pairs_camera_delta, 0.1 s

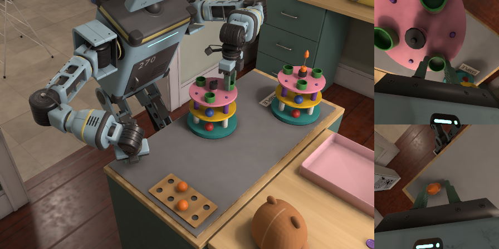R -198 123 1395, -12 39 92, 96 -18 20, 40. L 162 -153 1472, 3 77 64, 50 -57 66, 38. Base. Camera 1022, -1 -76 -65

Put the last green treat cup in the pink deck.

R: position x=+0 y=+1 z=+2 | L: position x=+0 y=+0 z=+0 grip=-1
